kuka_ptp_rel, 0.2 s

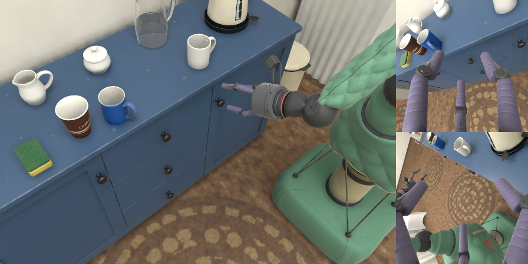R joints -7 -9 16 102 41 56 111, 461 -41 578, 25 81 -53, 85 -45 -28, 102. L joints 75 -25 32 115 86 51 39, 320 552 402, 88 15 -45, 12 -99 -8, 62. Torso joints 87. Camera -70 1036 1075, 43 -40 -81, -65 -76 4

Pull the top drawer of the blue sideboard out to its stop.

L: PTP_REL {A1 0.33, A2 4.78, A3 5.87, A4 -3.78, A5 7.39, A6 2.12, A7 -11.70}
